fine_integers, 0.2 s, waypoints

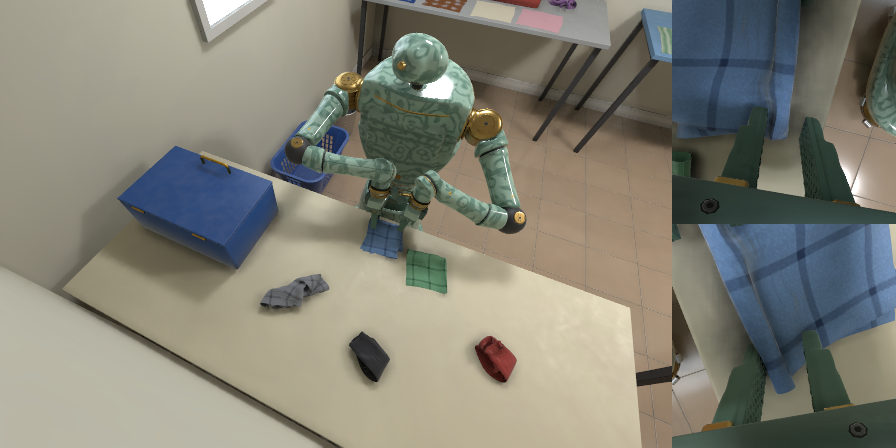R 430 18 25, 32 12 -94, 95 0 32, 28. L 404 111 31, 18 -18 -97, -98 0 -18, 26. Base. Camera 1077 148 960, -51 -23 -83, -42 91 1
42985,1753,2491,20673,21161,4650,2759,40370,11125,3102,-21891,22163,-4047,2559,0,0,0

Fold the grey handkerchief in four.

41311,1761,2759,21068,21495,4027,2759,39460,11207,3240,-22262,22422,-3455,2558,2,1,3
